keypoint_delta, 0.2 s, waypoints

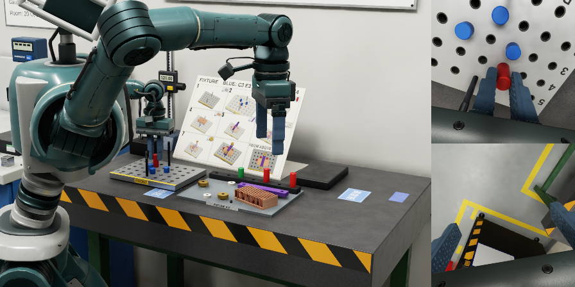R 104 336 1224, 0 100 0, -18 0 98, 110. L -187 599 1989, 0 100 0, -94 0 33, 17. Base. Camera 659, 0 27 96, 100 0 0

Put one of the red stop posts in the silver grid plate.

R500500500 L500502500490501502509500495 B500500500
